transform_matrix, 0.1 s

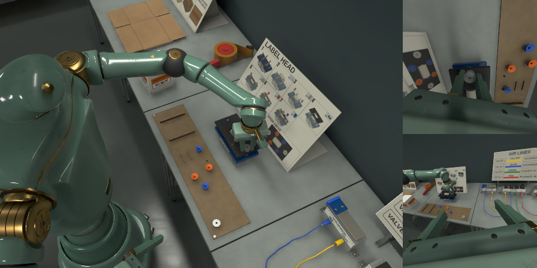R 416 -321 1261, 64 65 -41, 73 -68 5, 110. L 613 166 958, 1 -1 -100, -99 -16 0, 24. Base. Camera 473 -530 2000, -2 58 -81, 100 3 0
right matrix: 0.243 0.727 0.642 0.416 0.331 -0.684 0.650 -0.321 0.912 0.055 -0.407 1.261; gripper: 0.110
left matrix: 0.156 -0.988 0.005 0.613 -0.988 -0.156 -0.008 0.166 0.009 -0.004 -1.000 0.958; gripper: 0.024
base: 0.000 0.000 0.000

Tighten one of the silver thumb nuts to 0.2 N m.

right matrix: 0.242 0.727 0.642 0.416 0.331 -0.684 0.650 -0.321 0.912 0.055 -0.407 1.262
left matrix: -0.318 -0.948 0.007 0.612 -0.948 0.318 -0.001 0.165 -0.002 -0.007 -1.000 0.959; gripper: 0.000
